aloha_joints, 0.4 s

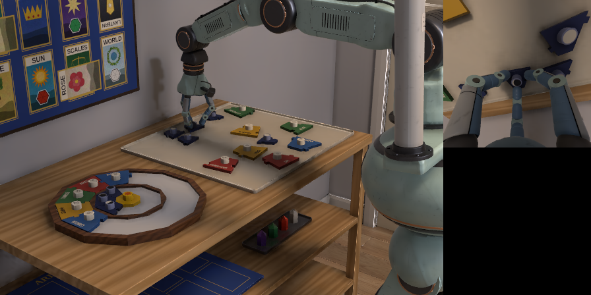R joints 4 76 35 0 62 -48, 699 -58 32, 4 -1 -100, 72 70 2, 29, tips 0 -23 147, 20 12 146, -19 11 146. Torso joints 310. Base. Camera -548 1357 707, 58 -72 -37, -78 -62 -1
[0.077, 1.328, 0.602, -0.004, 1.083, -0.844, 0.21, 0.000, -0.023, 0.147, 0.020, 0.012, 0.146, -0.019, 0.011, 0.146, 0.310, 0.000, 0.000, 0.000]

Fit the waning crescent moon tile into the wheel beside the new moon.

[0.080, 1.370, 0.519, 0.010, 1.158, -0.853, 0.20, 0.000, -0.023, 0.147, 0.020, 0.012, 0.146, -0.020, 0.011, 0.146, 0.310, 0.000, 0.000, 0.000]
